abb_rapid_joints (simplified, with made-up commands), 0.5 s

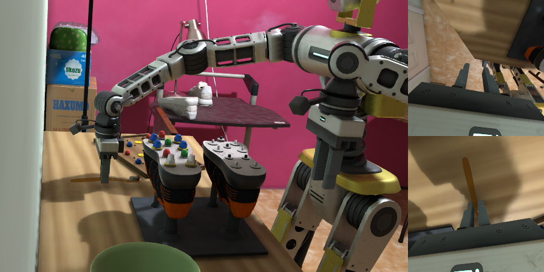R joints 76 24 -109 45 -82 65 -153, 569 -250 809, -1 0 -100, -10 -99 1, 10. L joints 44 83 -33 123 -88 103 30, 330 359 1047, 0 0 -100, -14 -99 0, 30. Torso joints 460. Base. Camera 892 1043 1350, -41 -87 -28, -91 39 12
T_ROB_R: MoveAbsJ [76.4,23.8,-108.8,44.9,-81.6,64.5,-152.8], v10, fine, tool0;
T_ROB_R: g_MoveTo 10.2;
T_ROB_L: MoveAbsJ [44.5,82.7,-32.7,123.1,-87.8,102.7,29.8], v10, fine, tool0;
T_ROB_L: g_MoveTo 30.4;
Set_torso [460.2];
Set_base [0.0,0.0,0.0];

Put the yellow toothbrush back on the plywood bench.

T_ROB_R: MoveAbsJ [74.8,22.6,-108.7,42.5,-81.7,63.4,-154.0], v30, fine, tool0;
T_ROB_R: g_MoveTo 0.0;
